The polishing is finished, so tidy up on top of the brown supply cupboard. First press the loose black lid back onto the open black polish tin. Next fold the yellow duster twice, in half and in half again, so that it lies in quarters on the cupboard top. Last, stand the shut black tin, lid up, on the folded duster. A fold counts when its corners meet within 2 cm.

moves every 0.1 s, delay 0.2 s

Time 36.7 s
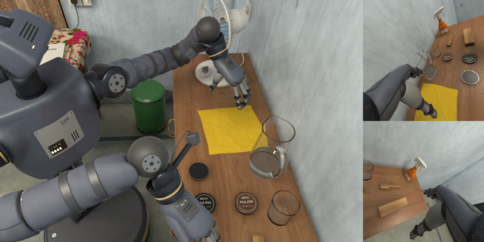C547 R507648306500600500574500433096t515488623i521606624m504606625r487607622l472604602e414614294 L536652417500600500426500567096t515512623i521394624m504394625r487393622l472396602e499659487

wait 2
Li501500500r500511501l500502501
Li502500500m501500500r500542494l502524507
Li502500500m502500500r502563467l506554496
Lr503550448l507560468
Ll505538455
Ll501511465
Ll500500486
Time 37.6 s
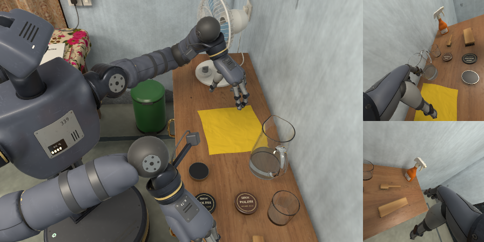C547 R507648306500600500574500433096t515488623i521606624m504606625r487607622l472604602e414614294 L536652417500600500426500567096t515512623i523394624m506394625r490460575l479462576e499659487

Lr500499495l500499494
hold
L500502498
L501506496500499501500
L503510493499498502500e503506495
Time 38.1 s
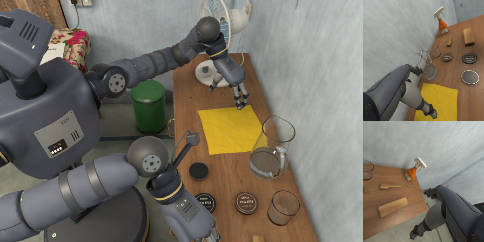C547 R507648306500600500574500433096t515488623i521606624m504606625r487607622l472604602e414614294 L536652417500600500426500567096t515512623i523394624m506394625r490460567l478461560e499659487

L504514489499497503500e505510492
L504517485499497503500e506510490
L503520482499497503500e505510491
L502522479499497503500e506512488
L501524475499497503500e507513486
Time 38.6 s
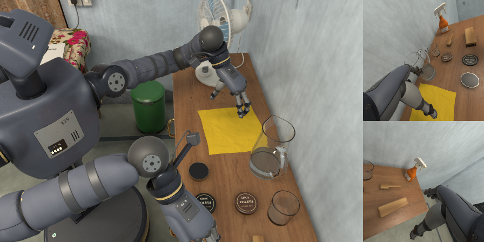C547 R508648306500600500574500433096t515488623i521606624m504606625r487607622l472604602e414614294 L538659411495600499423497564096t515512623i523394624m506394625r490460566l478461560e501663484

L499525470499497503500e509512483
L497526467e509512482
L495526464500499501500e510511479
L492525462500499501500e510511478
L489523460e510509478
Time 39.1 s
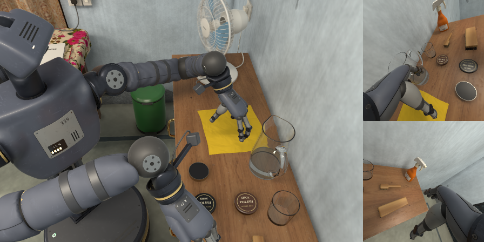C547 R508648306500600500574500433096t515488623i521606624m504606625r487607622l472604602e414614294 L538673395490599498420494560096t515512623i523394624m506394625r490460566l478461560e506669474

L487521460500501499500e510506477
L485519461500502499500e510503476
L484518462500502498500e510501477
L483516465500502497500e509499477
L483513468500503497500e508498479
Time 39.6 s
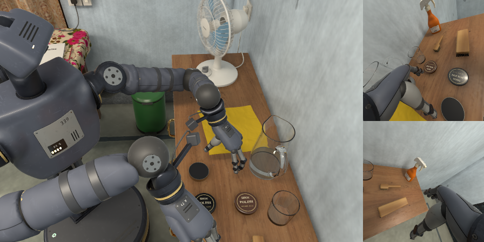C547 R508648306500600500574500433096t515488623i521606624m504606625r487607622l472604602e414614294 L530686372491600498421494561096t515512623i523394624m506394625r490460566l478461560e512672460

L483511472500503496500e507497480
L484510476500503496500e506496482
L486509480500503497500e505496485
L489507484500502497500e504496488
L491505488500502497500e503496490
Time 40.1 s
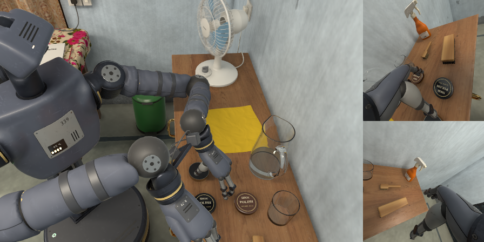C547 R508648306500600500574500433096t515488623i521606624m504606625r487607622l472604602e414614294 L523692358497600499424498565096t515512623i523394624m506394625r490460566l478461560e516670449

L493503492e502497493
L496502496
L499500498
hold
hold
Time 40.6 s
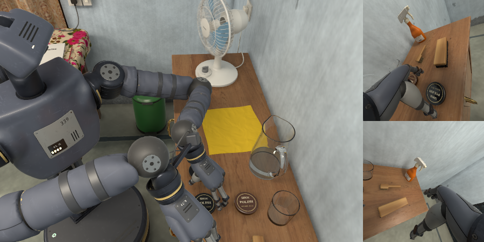C547 R507648306500600500574500433096t515488623i521606624m504606625r487607622l472604602e414613294 L519694353501600499426501567096t515512623i523394624m506394625r490460566l478461560e517669446

hold
L500511500t500497501i500504501m500502500
L500524500t500487503i500509503m500507501r500500498l500499498
L501532500t500496501i500504501m500502500r500500499l500499500
L501532500t500501500i500499500m500501500r500500501
